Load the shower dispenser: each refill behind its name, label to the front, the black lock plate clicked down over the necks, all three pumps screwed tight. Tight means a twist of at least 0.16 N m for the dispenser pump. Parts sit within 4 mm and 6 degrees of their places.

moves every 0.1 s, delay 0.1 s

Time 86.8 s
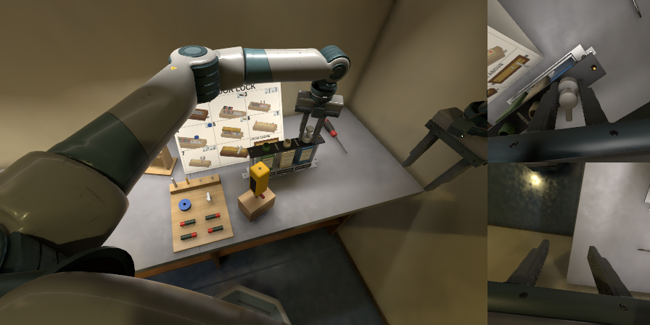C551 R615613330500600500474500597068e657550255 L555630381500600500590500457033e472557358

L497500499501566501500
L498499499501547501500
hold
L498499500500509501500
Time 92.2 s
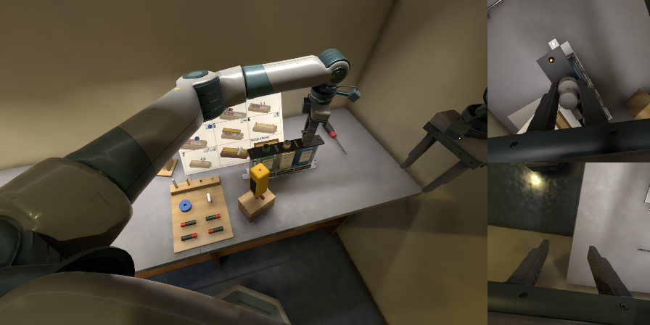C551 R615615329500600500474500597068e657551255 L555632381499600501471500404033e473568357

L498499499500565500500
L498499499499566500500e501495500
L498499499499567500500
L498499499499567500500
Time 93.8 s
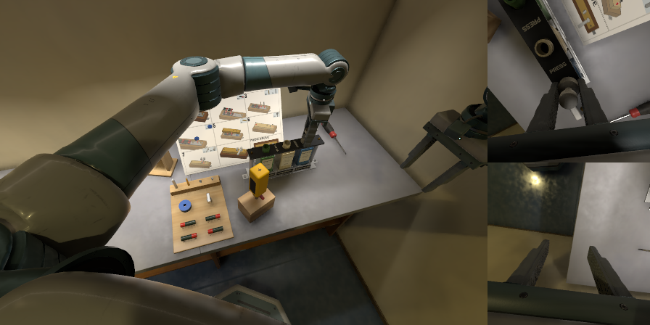C551 R615615329500600500474500597068e657551255 L555632381500600500530500595033e472562358

L496499500500564501500e504498499
L496499500499552501500e506497499
L496499500499538501500
L497499500500528502500
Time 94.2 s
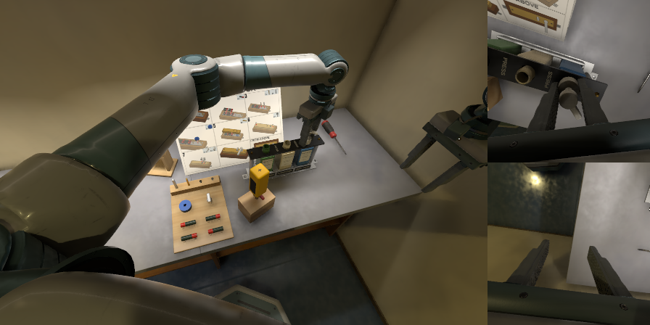C551 R615615330500600500474500597068e657551255 L555632381501600500581499558033e472561358

L497499499500524502500
L497499499500523502500
L497499499500523501500
L497499499500527501500
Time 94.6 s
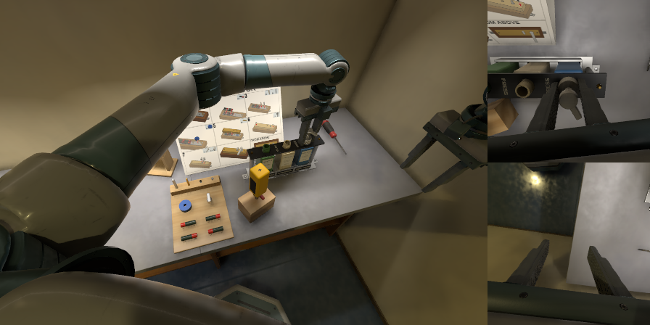C551 R615615329500600500474500597068e657551255 L555632381500600500594500533033e473561358

L497499499500530501500
L497499499500528501500
L497499499500523501500
L497499500500516501500
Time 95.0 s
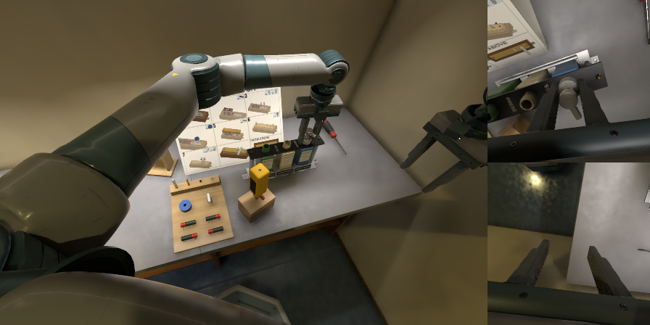C551 R615615329500600500474500597068e657551255 L555632381500600501600500502033e472561358

L497499500499510501500
L497499500499506501500
L497499500500505501500
L497499500500504501500
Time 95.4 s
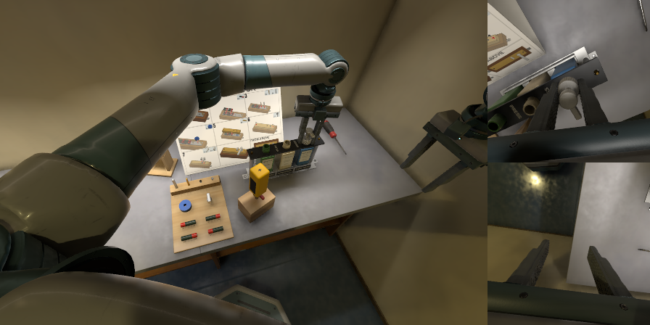C551 R615615330500600500474500597068e657551255 L555632381500600500600500492033e473561358

L497499500500504501500
hold
hold
hold
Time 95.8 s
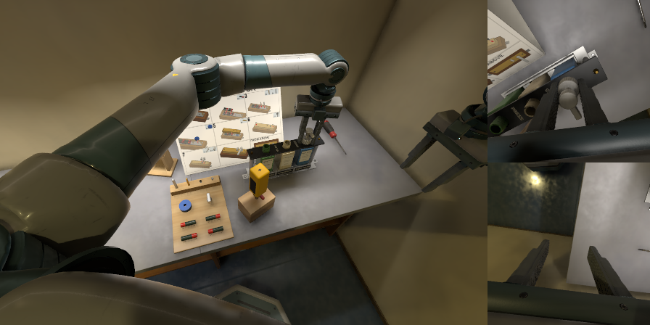C551 R615615330500600500474500597068e657551255 L555632381500600500599500489033e472561358

L497499500500501501515
L497499500500501501514
hold
hold
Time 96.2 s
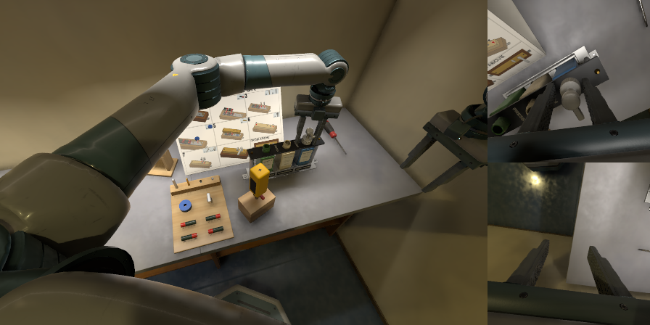C551 R615615330500600500474500597068e657551255 L555632381499600500599501488047e473561358

hold
hold
hold
L498482499e502489500
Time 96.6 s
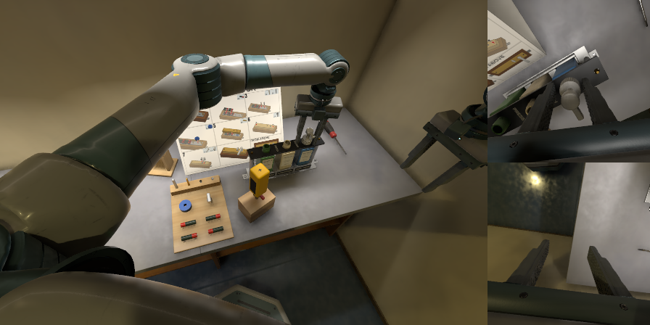C551 R615615330500600500474500597068e657551255 L555632381499600500599501488047e473561358

L497464499500499500500e500479501
L494447499501496500500
L487442498500492500500
Re500501502 L470450499500480500500e474473507
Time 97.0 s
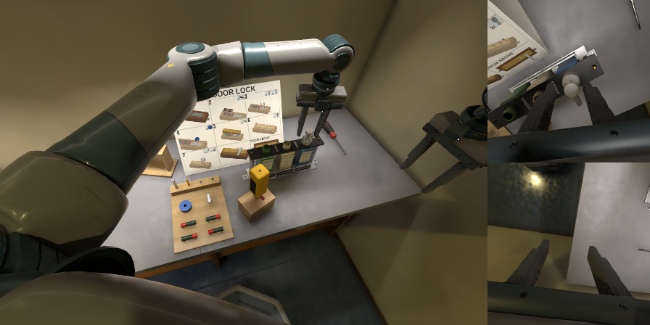C551 R615615329500600500474500597068e657551255 L553619381499600501600501492047e471553359

L451463499500468500500e454479509
L437477499500458500500
L431484499499454500500
L430487498499452500500
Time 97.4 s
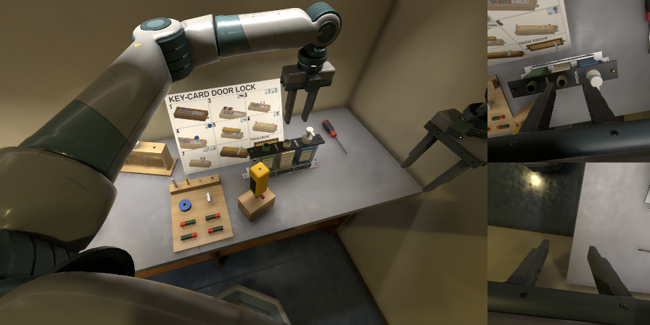C551 R615613330500600500474500597068e658550255 L536607381500600501594500534047e453545362

L429488498499452500500
L429489498499452500500
L429488498499452500500e437496494
L429489498499451500500e436495490
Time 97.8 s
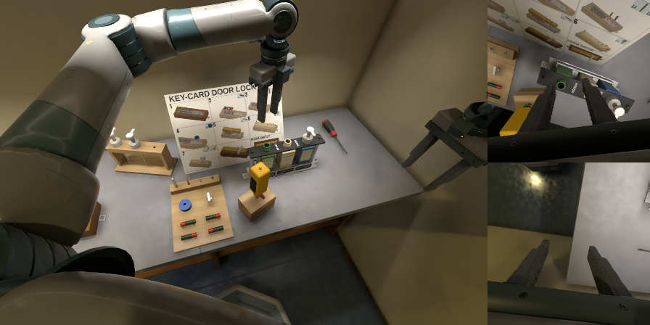C551 R615614329500600500474500597068e658551255 L512603381500600500561499579047e429545361

L429489498499451501500e439493487
L429490498499452501500
L429488498499452500500
L430488498499452500500
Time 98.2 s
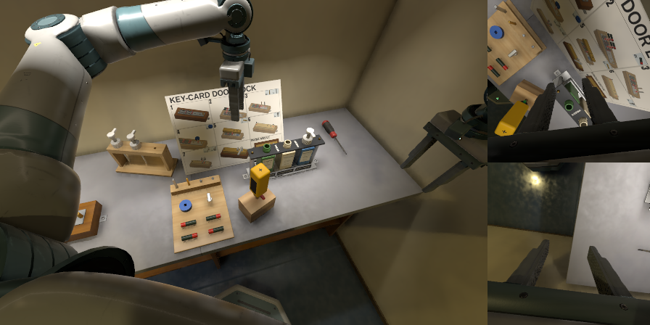C551 R615615330500600500474500597068e658551255 L489600381500600500509500600047e407543356

L430488498499452500500
L430488498499452500500
L430488498500452501500e448496470
L431488498500453501500e451494468
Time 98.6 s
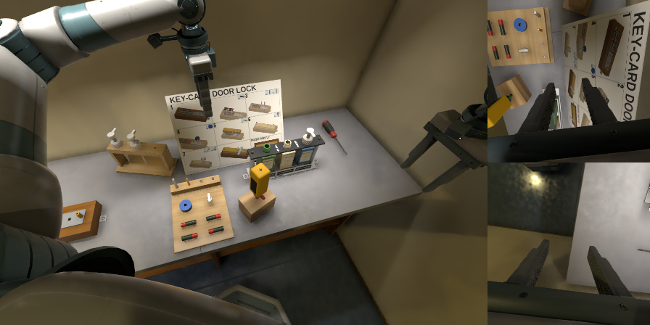C551 R616615330500600500474500597068e658551255 L465596380501600500453500588047e388543346

L431489498499453501500
L431489498499453500500
L431489498499452500500
L431488498500452500500
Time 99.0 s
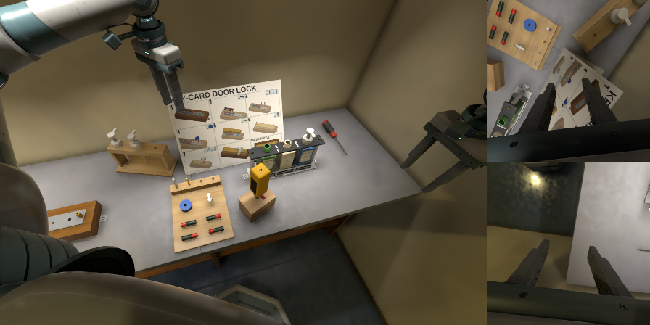C551 R616615330500600500474500597068e658551255 L442593380501600500413501550047e371542334

L431488498500452501500
L431487498500452501500
L432489498500453501500
L434494498500454500500
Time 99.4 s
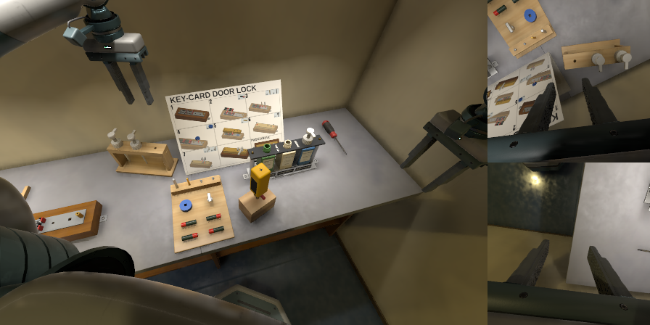C551 R616615330500600500474500597068e658551256 L418589380501600500400501495047e360543321

L439504498500457500500
L455522498500469501500
L474539499500482501500
L490551499
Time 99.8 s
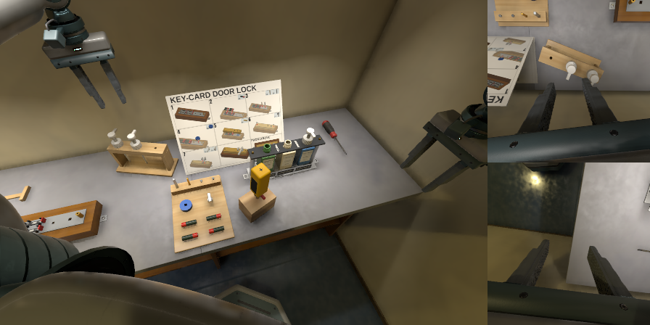C551 R616614330500600500474500597068e659551256 L402595380501600500410501456047e353546312

L497555499
L500552498e498507497
L500545498
L500529498
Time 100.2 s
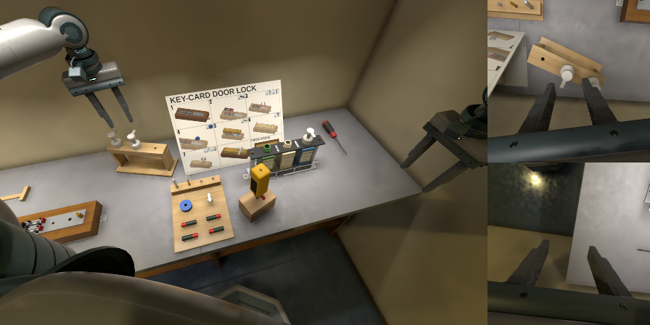C551 R616615330500600500474500597068e658551256 L401614380500600500411500454047e352550310

hold
hold
hold
hold
hold
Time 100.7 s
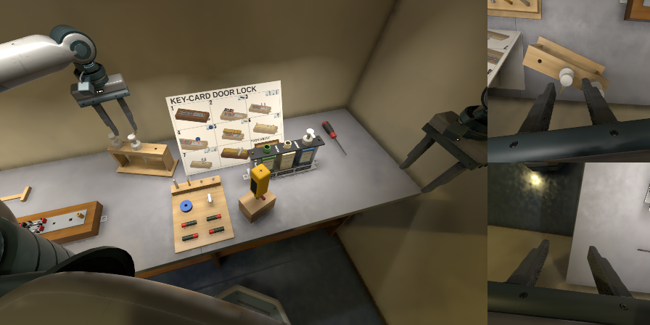C551 R616615330500600500474500597068e658551256 L401618380500600500411500454047e352551310

L501499499
L502499499
L503499499
hold
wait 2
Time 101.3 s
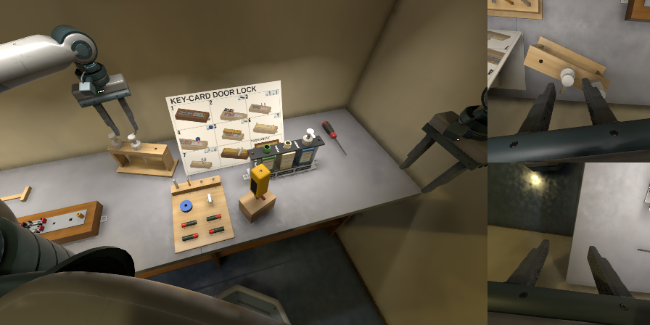C551 R616615330500600500474500597068e658551256 L401618380500600500411500454047e352551310

L500498499500478500500
L500498499500457500500
L500499499500441500500
L501499498500436499500
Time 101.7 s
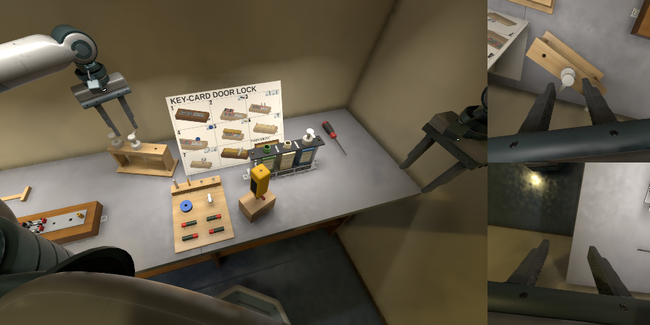C551 R616615330500600500474500597068e658551256 L401618380500600500435500424047e352551310

L501499498500435499500
L500499498500435499500
L500499499500435500500
L500500499500438500500
